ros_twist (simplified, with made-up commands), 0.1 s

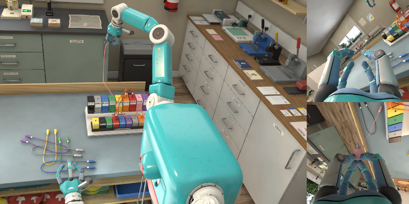R 165 -835 415, 10 -38 -92, 91 41 -7, 6, tips 0 -14 123, 14 0 122, 0 5 119, -7 0 119. L 417 -154 184, 7 -96 26, -100 -7 0, 31, tips 0 22 123, 22 0 123, 0 -22 123, -22 0 123. Base. Camera 410 736 1123, -27 -78 -56, -96 24 12

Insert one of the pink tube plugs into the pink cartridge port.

right_twist: {linear: {x: 0.062, y: 0.025, z: 0.242}, angular: {x: -0.39, y: -0.35, z: -0.31}}
right_gripper: {position: 0.000}
right_thumb: {thumb_x: 0.000, thumb_y: 0.000, thumb_z: 0.000}
right_index: {index_x: 0.000, index_y: 0.000, index_z: 0.000}
right_middle: {middle_x: 0.000, middle_y: 0.000, middle_z: 0.000}
right_ring: {ring_x: 0.000, ring_y: 0.000, ring_z: 0.000}
left_twist: {linear: {x: 0.000, y: 0.000, z: 0.000}, angular: {x: 0.00, y: 0.00, z: 0.00}}
left_gripper: {position: 0.031}
left_thumb: {thumb_x: 0.000, thumb_y: 0.000, thumb_z: 0.000}
left_index: {index_x: 0.000, index_y: 0.000, index_z: 0.000}
left_middle: {middle_x: 0.000, middle_y: 0.000, middle_z: 0.000}
left_ring: {ring_x: 0.000, ring_y: 0.000, ring_z: 0.000}
cmd_vel: {linear: {x: 0.000, y: 0.000}, angular: {z: 0.00}}
